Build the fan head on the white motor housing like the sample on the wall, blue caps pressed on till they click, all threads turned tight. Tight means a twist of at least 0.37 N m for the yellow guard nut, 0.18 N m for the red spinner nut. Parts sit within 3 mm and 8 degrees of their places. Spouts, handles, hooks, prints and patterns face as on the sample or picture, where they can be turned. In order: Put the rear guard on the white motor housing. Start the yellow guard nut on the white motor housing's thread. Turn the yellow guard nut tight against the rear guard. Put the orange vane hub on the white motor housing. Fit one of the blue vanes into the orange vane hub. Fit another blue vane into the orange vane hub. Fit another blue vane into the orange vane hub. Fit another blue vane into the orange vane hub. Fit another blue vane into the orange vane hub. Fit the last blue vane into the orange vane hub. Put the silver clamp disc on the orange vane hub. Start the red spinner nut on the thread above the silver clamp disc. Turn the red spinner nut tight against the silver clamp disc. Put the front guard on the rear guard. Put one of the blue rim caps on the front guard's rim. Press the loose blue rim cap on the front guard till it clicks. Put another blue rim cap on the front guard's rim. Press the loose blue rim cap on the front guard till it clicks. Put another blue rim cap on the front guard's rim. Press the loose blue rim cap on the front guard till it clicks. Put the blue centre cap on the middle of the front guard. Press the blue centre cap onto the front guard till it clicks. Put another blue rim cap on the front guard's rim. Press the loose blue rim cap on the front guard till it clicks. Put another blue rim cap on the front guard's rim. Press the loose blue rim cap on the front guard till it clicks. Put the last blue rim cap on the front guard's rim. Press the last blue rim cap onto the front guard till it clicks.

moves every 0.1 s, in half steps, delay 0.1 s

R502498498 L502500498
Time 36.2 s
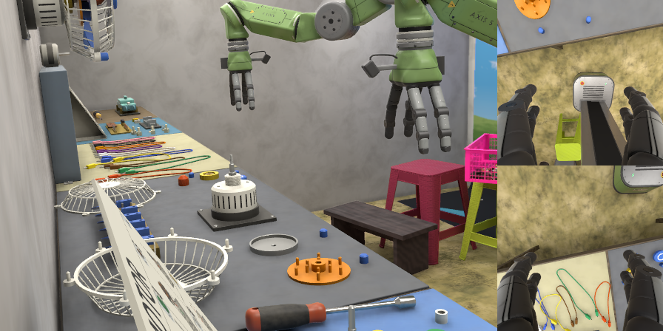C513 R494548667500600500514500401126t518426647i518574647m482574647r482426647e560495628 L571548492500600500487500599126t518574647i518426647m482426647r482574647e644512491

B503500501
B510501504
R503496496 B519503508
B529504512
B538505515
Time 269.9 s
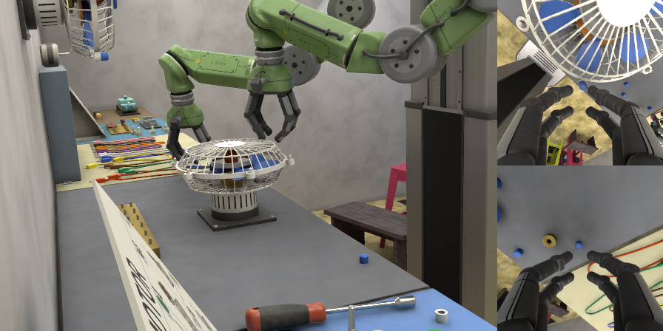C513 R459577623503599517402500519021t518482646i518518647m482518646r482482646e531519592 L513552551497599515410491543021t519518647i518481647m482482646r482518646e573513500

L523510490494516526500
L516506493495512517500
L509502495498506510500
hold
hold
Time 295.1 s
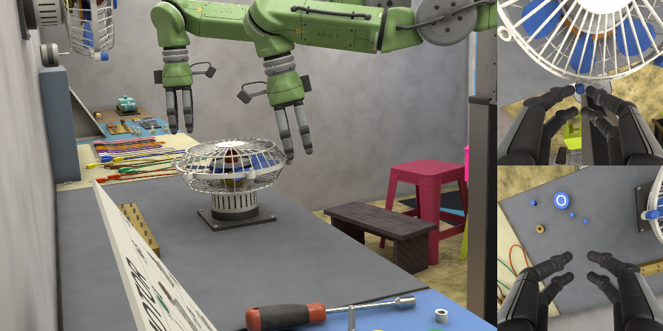C513 R460550583500600500505500400021t518482646i518518646m482518646r482482647e537490585 L523555521517598499506500600016t518516647i518484647m482489645r482509645e587498502

Lt500502499i500498500m500494501r500507501
Lm500496501r500505501
L503496499
L503484497m500498500
L502474494503500503500
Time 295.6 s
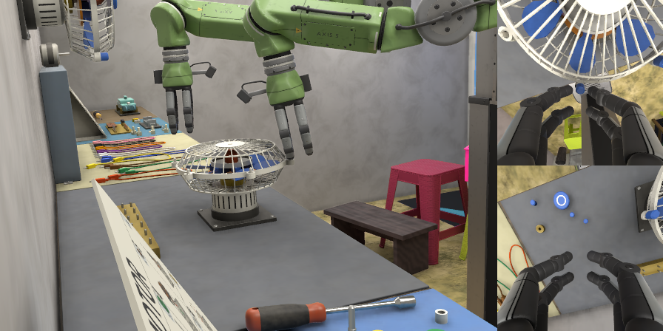C513 R460550583500600500505500400021t518482646i518518646m482518646r482482647e537490585 L523555521517598499505500600022t518519646i518481647m482483647r482518646e587498502

L504482484513498510500
L505498476524498516500
L505508472527498519500
L504510474525498518500
L503508480518498514500
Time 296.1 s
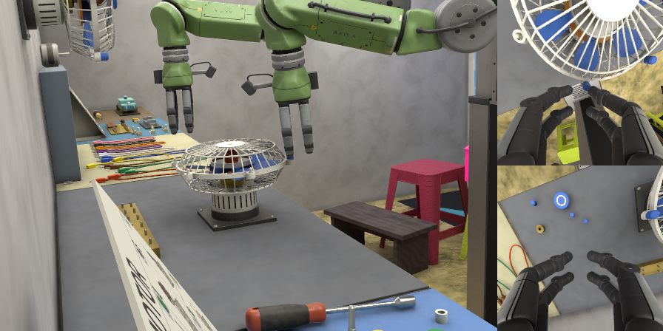C513 R460550583500600500505500400021t518482646i518518646m482518646r482482647e537490585 L523553517506599515505485599022t518519646i518481647m482481646r482518647e594502497

L502504488512498509500
hold
L503500499502500501500
hold
L503500499
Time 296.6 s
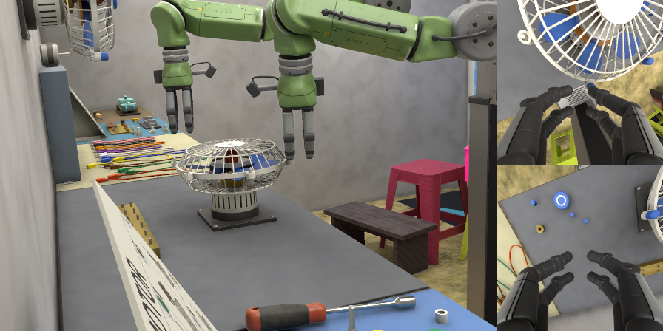C513 R460550583500600500505500400021t518482646i518518646m482518646r482482647e537490585 L523554515501597522505478597022t518519646i518481647m482481646r482518647e598505495

L503500499
L503504499
L504508500
L504512500
L507516498
L510524497t500500501
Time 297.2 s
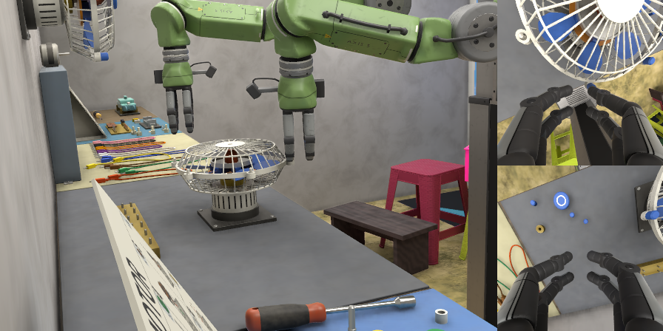C513 R460550583500600500505500400021t518482646i518518646m482518646r482482647e537490585 L523555515500597523505477597021t518518646i518481647m482481646r482518647e598506495

L512530496
L512536496
L512542496t500500502
L512540496
L512538496
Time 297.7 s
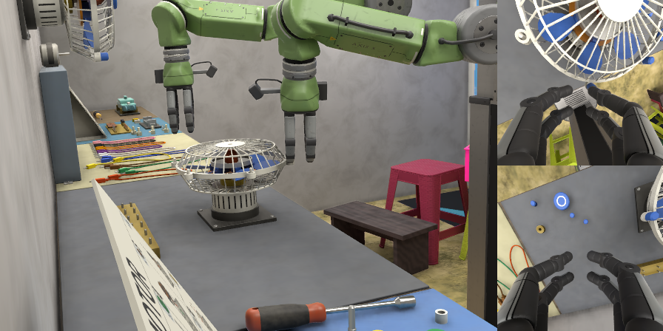C513 R460550583500600500505500400021t518482646i518518646m482518646r482482647e537490585 L523555515498597525506475597022t518519645i518481647m482481646r482518647e600507494

L509528499t500499503
L504516500
L502504501
L500492500
L502484501
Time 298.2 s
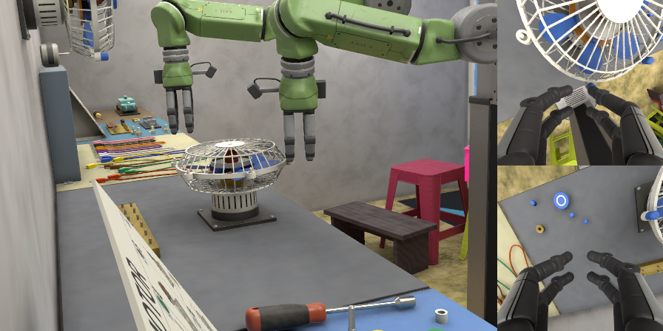C513 R460550583500600500505500400021t518482646i518518646m482518646r482482647e537490585 L523555515500597524505476597021t518519648i518481647m482481646r482518647e599506495

L502476501
L504482501t500500499
hold
Lt500501498
hold
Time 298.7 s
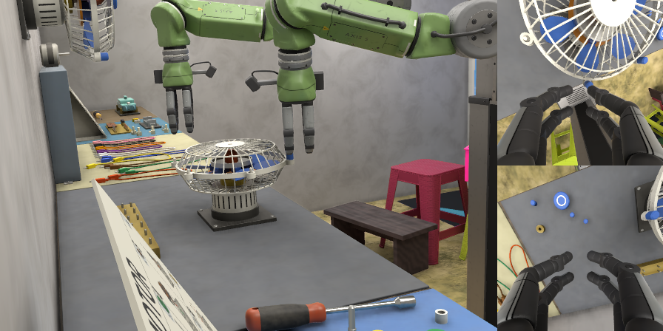C513 R460550583500600500505500400021t518482646i518518646m482518646r482482647e537490585 L523551516501597522505478597021t519518647i518481647m482481646r482518647e598504495

R504502500t500497500i500503500m500504500r500496500 L501496496
R517510507500496500500t500491500i500509500m500509500r500491500 L501480496
R533524515500492500500t500490500i500510500m500510500r500490500 L499464491
R555542524500486500500m500508500r500492500 L491464473496498500500
R572556530500482500500 L485478451494496500500
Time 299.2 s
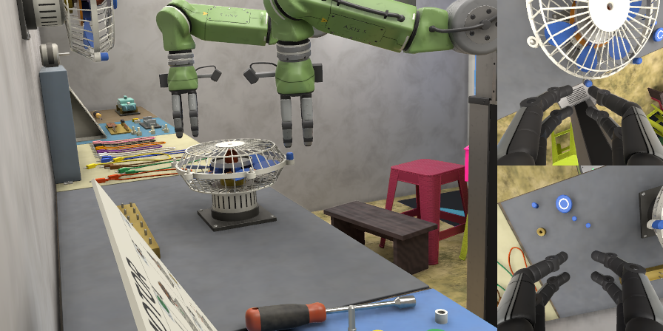C513 R464553585500600500509500400037t518473646i518526646m482526646r482474647e540492586 L522547514501598522505478597022t519519646i518481647m482481646r482518647e597503495

R581564536500480500500 L475490432492494499500
R582568536500478500500 L467496419490492498500
R581566536500478500500e574530509 L462504410487492499500e476492491
R575564533500480500500e566524506 L460508405487492501500
R555550524500486500500 L461512406487492499500
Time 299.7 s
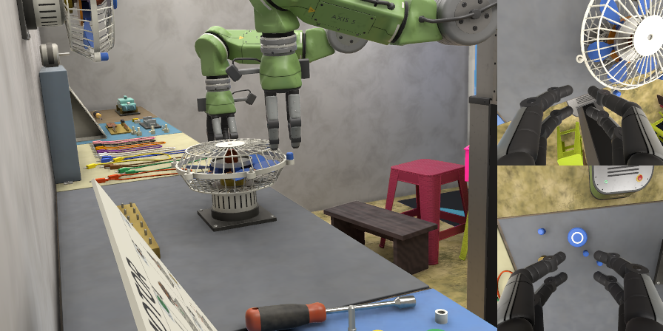C513 R484570594500600500527500404041t518471646i518529646m482529646r482471647e559502589 L514546495501599514499486599022t519519646i518481647m482481646r482518647e590498492

R535538514500492500500 L461512406487492499500
R515518506 L463514408487492501500
L462512410486492503500
L469510424489494502500
L477508442491496501500
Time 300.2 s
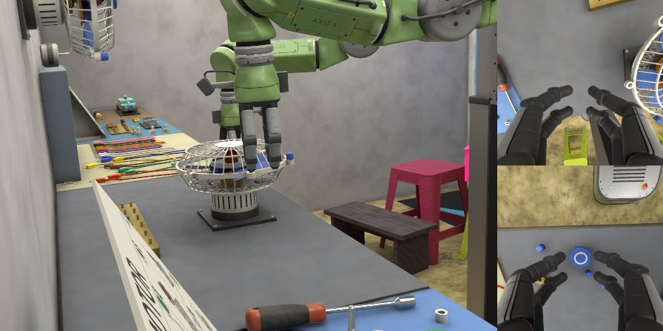C513 R490577597499600499532500405042t518471646i518529646m482529646r482471647e567505589 L504549471501600504492497600022t519519646i518481647m482481646r482518647e579496485

L486506464
L495502481497498503500
hold
hold
L502498501
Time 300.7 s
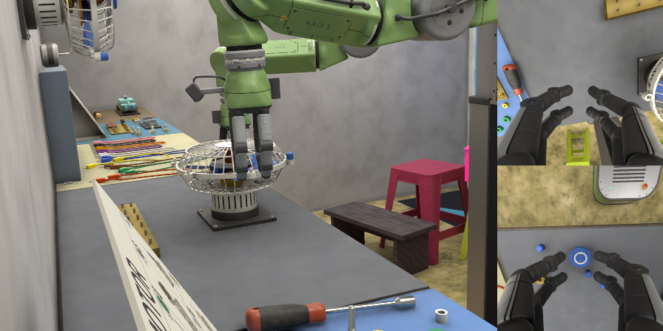C513 R490577597500600499532500405042t518471646i518529646m482529646r482471647e567505589 L501550464500600500490500600022t519519646i518481647m482481646r482518647e576495482

hold
R501502498
R503518499
R504536500503500499500
R504542500
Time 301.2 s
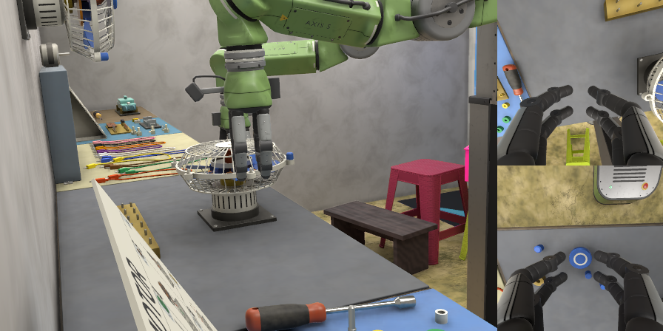C513 R490579597500600500532500405042t518471646i518529646m482529646r482471647e566506589 L501550464500600500490500600022t519519646i518481647m482481646r482518647e576496482

R503534499
R503518499
hold
hold
hold
Rt500505500i500495500m500495500r500506500
